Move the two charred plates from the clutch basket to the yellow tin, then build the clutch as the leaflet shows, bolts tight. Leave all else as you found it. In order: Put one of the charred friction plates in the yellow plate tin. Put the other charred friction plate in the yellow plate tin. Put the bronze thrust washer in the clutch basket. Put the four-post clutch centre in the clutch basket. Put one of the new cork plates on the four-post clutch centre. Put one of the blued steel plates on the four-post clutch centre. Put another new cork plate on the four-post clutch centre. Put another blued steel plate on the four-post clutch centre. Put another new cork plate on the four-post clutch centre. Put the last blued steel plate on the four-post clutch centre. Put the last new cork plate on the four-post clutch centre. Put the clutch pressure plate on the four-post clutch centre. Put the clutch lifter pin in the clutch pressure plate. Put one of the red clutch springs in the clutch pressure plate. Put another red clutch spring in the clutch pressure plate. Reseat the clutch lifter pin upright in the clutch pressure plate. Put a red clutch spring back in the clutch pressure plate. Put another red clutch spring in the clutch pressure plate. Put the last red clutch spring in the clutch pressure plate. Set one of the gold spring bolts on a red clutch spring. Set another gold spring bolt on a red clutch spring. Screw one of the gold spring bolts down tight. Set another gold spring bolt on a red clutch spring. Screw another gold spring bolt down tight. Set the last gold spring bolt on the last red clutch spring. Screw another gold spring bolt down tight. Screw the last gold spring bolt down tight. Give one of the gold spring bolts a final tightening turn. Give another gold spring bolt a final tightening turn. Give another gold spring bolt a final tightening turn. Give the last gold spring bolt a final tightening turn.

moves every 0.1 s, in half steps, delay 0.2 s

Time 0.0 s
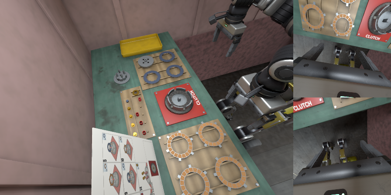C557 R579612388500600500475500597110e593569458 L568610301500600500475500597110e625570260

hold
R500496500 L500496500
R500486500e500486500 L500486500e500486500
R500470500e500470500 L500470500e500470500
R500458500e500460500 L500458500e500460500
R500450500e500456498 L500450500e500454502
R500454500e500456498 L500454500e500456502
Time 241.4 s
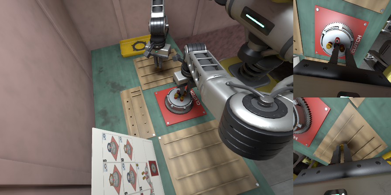C557 R503629382500600501407500537011e512556450 L531630338500600500596500529018e536553269

L500498500500452500500
L500500500500412500500
L500500500500394500500
L500500500500390500500e500500500
L500500500500390500500
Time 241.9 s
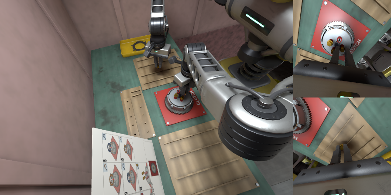C557 R503629382500600501407500537011e512556450 L531629338500600500566500575018e536554269

L500500500500390500500
L500500500500390500500
L500500500500390500500
L500500500500390500500
L500500500500390500500
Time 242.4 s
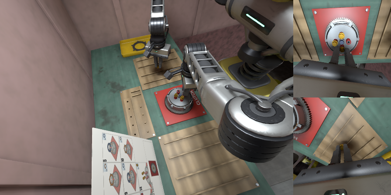C557 R503629382500600501407500537011e512556450 L531629338500600500469500595018e536556268

L500500500500390500500e501502498
L500500500500390500500
L500500500500390500500
L500500500500390500500
L500500500500390500500
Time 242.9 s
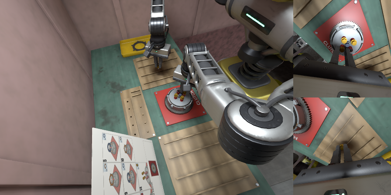C557 R503629382500600501407500537011e512556450 L531629338500600500405500532018e536557268

L500500500500388500500
L500500500500388500500e500504500
L500500500500390500500
L500500500500390500500
L500500500500390500500
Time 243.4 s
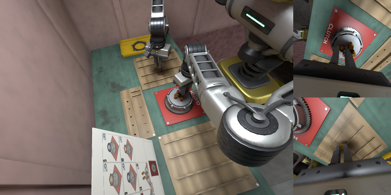C557 R503630382500600501407500537011e512556450 L531629338500600500425500434018e537560267

L501502498500390500500
L500500500500390500500
L500500500500390500500e500504500
L500500500500392500500
L500500500500408500500
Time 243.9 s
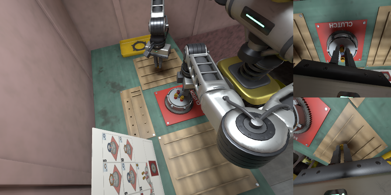C557 R503629382500600501407500537011e512556450 L531629338500600500528500404018e537563266

L500500500500428500500
L500500500500458500500
hold
hold
L500500500500502500482
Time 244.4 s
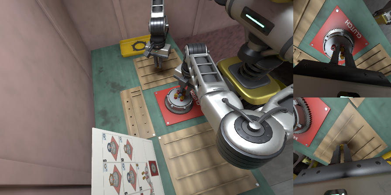C557 R503629382500600501407500537011e512556451 L531629338500600500574500433018e537564266

hold
hold
hold
L500500500500506500500
L500500500500544500500
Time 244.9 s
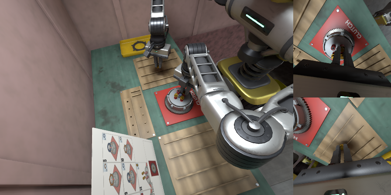C557 R503629382500600501407500537011e512556451 L531629338500600500573500432011e537564266

L500500500500586500500
L500500500500604500500
L500500500500606500500
L500500500500606500500e498482499
L500500500500606500500
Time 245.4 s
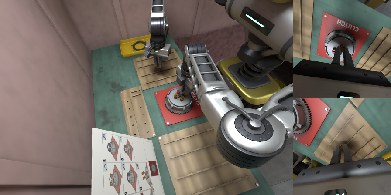C557 R503629382500600501407500537011e512556450 L531629338500600500520500402011e537563267

L501500498500606500500
L501500498500608500500
L501500498500608500500
L501500498500606500500
L501500498500606500500e497488503
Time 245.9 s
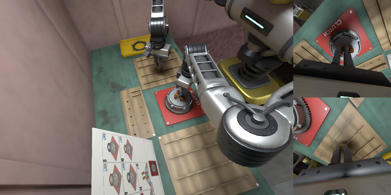C557 R503629382500600501407500537011e512556451 L531629338500600500428500431011e537560267

L501500498499608502500
L501500498499608502500
L499500498498606499500
L499500498498606499500
L499500498499608502500
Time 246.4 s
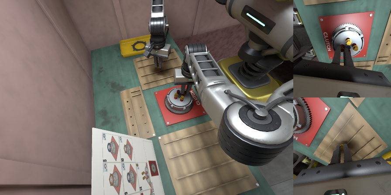C557 R503630382500600500407500537011e512556450 L531629338500600501403500524011e536557268

L499500498499608502500
L498500499500606500500e498486506
L498500499500606500500
L498500499499608502500
L498500499499608502500
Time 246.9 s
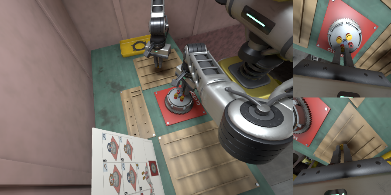C557 R503630382500600501407500537011e512556450 L531629338501600500468500595011e536555268

L498500499500606500500
L498500499500606500500
L498500499499608502500
L498500499500608500500e499490504
L498500499500600500500
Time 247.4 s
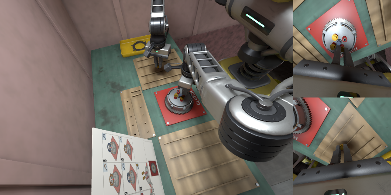C557 R503629382500600501407500537011e512556450 L531630338500600500563500577011e536554269

L500500500500562500500
hold
hold
L500500500500500500500
L500500500500500500510
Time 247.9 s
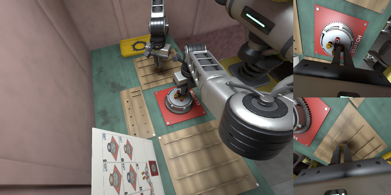C557 R503629382500600501407500537011e512556450 L531630337500600500595500530011e536553269

L500500500500500500507
hold
hold
L500500500500492500500
L500500500500454500500
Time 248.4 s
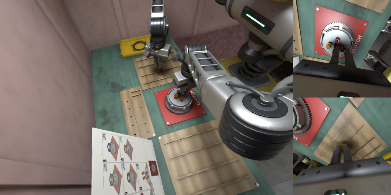C557 R503629382500600501407500537011e512556450 L531630337500600500595500530018e536553269

L500500500500414500500
L500500500500394500500
L500500500500390500500e501504498
L500500500500390500500
L500500500500390500500
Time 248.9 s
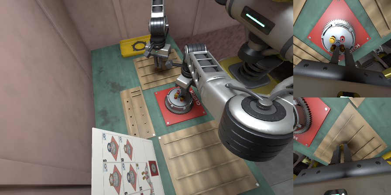C557 R503629382500600501407500537011e512556450 L531630338500600500549500587018e536554269

L500500500500390500500
L500500500500390500500e501502498
L500500500500390500500
L500500500500390500500
L500500500500390500500
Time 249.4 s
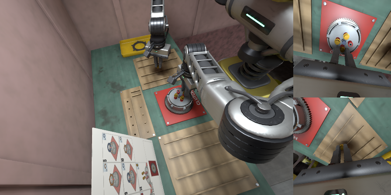C557 R503629382500600501407500537011e512556450 L531629337500600500450500587018e536556268

L500500500500390500500
L500500500500388500500
L500500500500392500500e501502498
L500500500500410500500
L500500500500432500500
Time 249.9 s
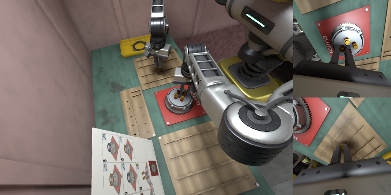C557 R503629382500600501407500537011e512556450 L531630337500600500400500502018e537558267

L500502500500462500500
hold
L500500500
L500500500500500500482
hold
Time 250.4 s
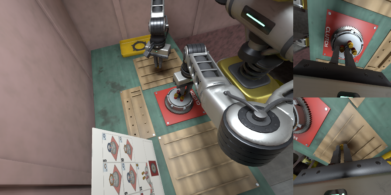C557 R503629382500600501407500537011e512556450 L531630337500600500405500470018e537558267

hold
hold
L500500500500508500500
L500500500500544500500
L500500500500582500500
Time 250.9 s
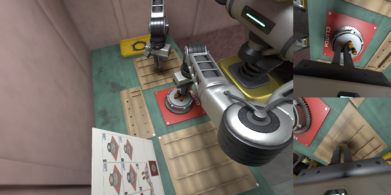C557 R503629382500600501407500537011e512556450 L531630338500600500404500472011e537558267

L500500500500600500500
L500500500500602500500
L500500500500602500500
L500500500500604500500
L500500500500604500500e498488506
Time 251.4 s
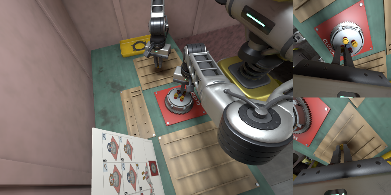C557 R503629382500600501407500537011e512556450 L531630338500600500417500556011e536557268

L500500500500604500500
L500500500500604500500
L500500500500604500500
L500500500500604500500
L501500498500596500500e500488500
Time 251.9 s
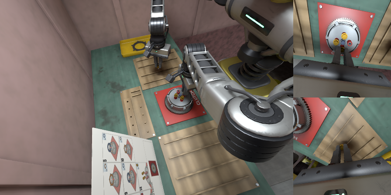C557 R503629382500600501407500537011e512556451 L531630338500600500500500600011e536555269

L501500498502560501500
L501500498500522500500
hold
hold
L501500498500500500510
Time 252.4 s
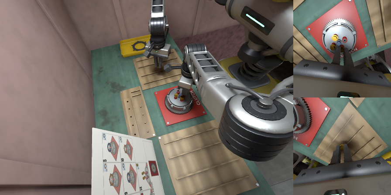C557 R503629382500600501407500537011e512556450 L531630338500600500545500589011e536554269

L501500498500500500507
hold
L499498502
R501498498500498500500 L499496502
R505494491500496500500 L500484500
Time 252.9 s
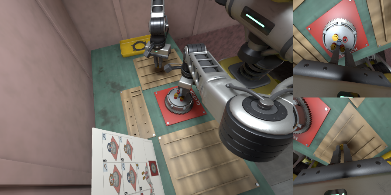C557 R503629382500600501407500537011e512556450 L531630337500600500545500589018e536554269

R510488478500492500500 L502472492500498500540
R522478456498484499500 L507472469500498500540
R534470437498478499500 L512478443500500500537
R539466426500472500500e465478430 L517482417
R543466419500470500500e465476416 L519486402
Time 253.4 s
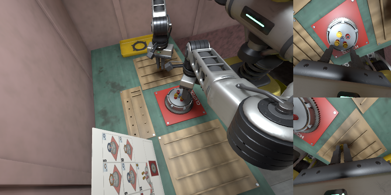C557 R507625373500600500403500526011e508554443 L532624331500600500545500590059e540550262

R544470415500470500500e469478410 L521490396
R544474415500470500500 L521494394
R543482419500468500500 L521496394
R542496424501470498500 L521496394
R533518443499478498500 L521496394
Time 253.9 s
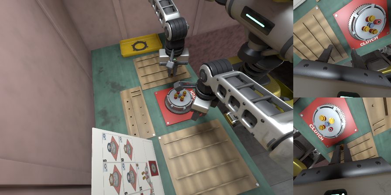C557 R520617348500600501400500494011e500549418 L538621300500600501545500589060e564549238

R521532462498488499500 L521498396e616508457
R509534484498494499500 L520500404
R501526496 L515500417
R500516500500500500500 L511500439
L506500462
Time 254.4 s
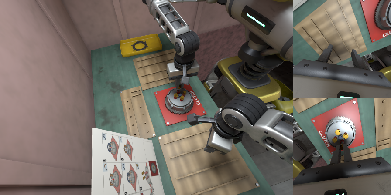C557 R524624341501600500401501485011e499553407 L543621276500600501545499589060e595553227

L502500484
L501500496
hold
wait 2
R499504502
R499506502
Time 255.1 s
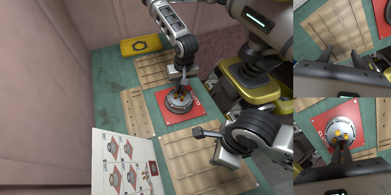C557 R524625341500600500401500485011e499554407 L544621271500600500545500589060e599554227

R500508500
R500508500
R500508500
R500506500
R500506500
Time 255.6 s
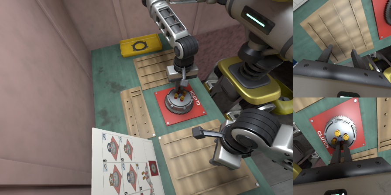C557 R524627341500600500401500485011e499555407 L544621271500600500545500589060e599554227

R500506500
hold
hold
hold
R500506500499516502500
R500510500499536502500
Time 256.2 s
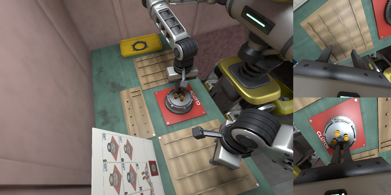C557 R524628341500600500401500485011e499555407 L544621271500600500545500589060e599554227

R500506500500566500500
R500502500500592500500
R500502500500606500500e500500500
R500502500500608500500
R500502500500608500500
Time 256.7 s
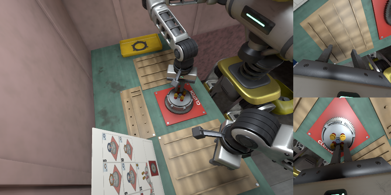C557 R524629341500600500409500541011e499557407 L544621271500600500545500589060e599554227

R500502500500608500500
R500502500500608500500
R500502500500608500500
R500502500500608500500
R500502500500610500500
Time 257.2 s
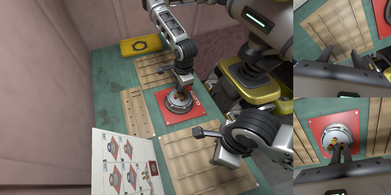C557 R524629341500600500487500599011e499559407 L544621271500600500545500589060e599554227

R500502500500610500500e500504500
R500502500500608500500
R500502500500608500500
R500502500500608500500
R500502500500608500500
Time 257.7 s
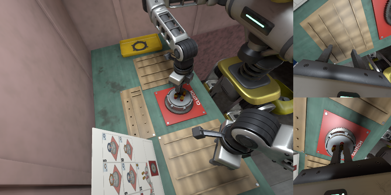C557 R524629341500600500578500563011e499561408 L544621271500600500545500589060e600555227

R500502500500608500500
R500502500500608500500
R500502500500610500500
R500502500500610500500
R500502500500608500500e502508501
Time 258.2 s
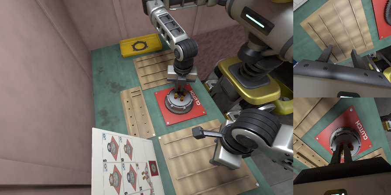C557 R524629341500600500594500467011e499564408 L544621271500600500545500589060e600554227

R500502500500608500500
R498502499500608500500
R498502499502608501500
R498502499502608501500e500512500
R498502499500608500500
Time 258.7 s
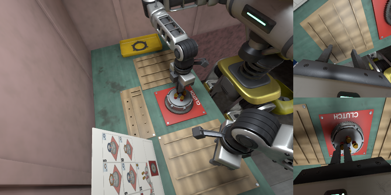C557 R524629341500600500511500401011e500567409 L544621271500600500545500589060e599553227

R498502499500610500500
R498502499500610500500
R498502499500600500500e502510501
R498502499500562500500
R500502500500524500500
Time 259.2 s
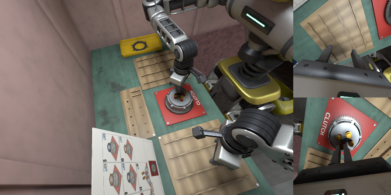C557 R524629341500600500428500430011e500571409 L544621271500600500545500589060e599554227

hold
hold
R500502500500498500510
R500502500500498500507
hold
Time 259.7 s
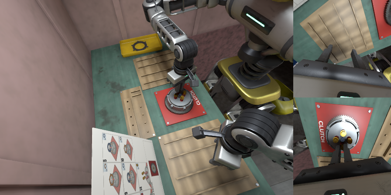C557 R524629341500600500416500445021e500571409 L544621271500600500545500589060e599554227

hold
R500500500500492500500
R500500500500454500500
R498498499500412500500
R500498500500394500500
